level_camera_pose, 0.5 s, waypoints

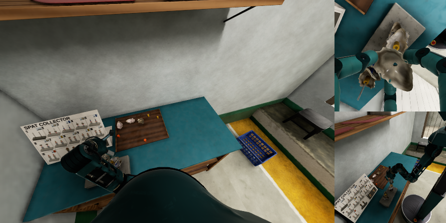R -320 586 197, -5 100 8, 41 9 -91, 41, tips 0 -28 152, 25 15 152, -25 14 152. Base. Camera 825, 0 77 64, 100 0 0
R420647299495600508541509409041t500500500i500500500m500500500 B500500500

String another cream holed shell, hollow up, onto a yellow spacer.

R420650299495600508541509409026t500505498i492495497m507499498
